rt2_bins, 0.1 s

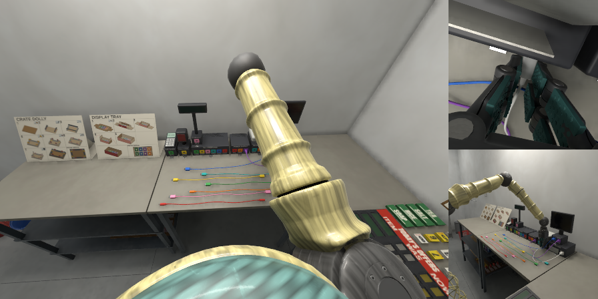R 678 -656 49, 4 -2 -100, -40 -92 0, 15. Base. Head -27 42. Camera 124 -39 763, 66 -34 -67, -46 -89 0

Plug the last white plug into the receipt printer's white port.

0 130 127 128 128 128 128 255 128 128 128 128 128
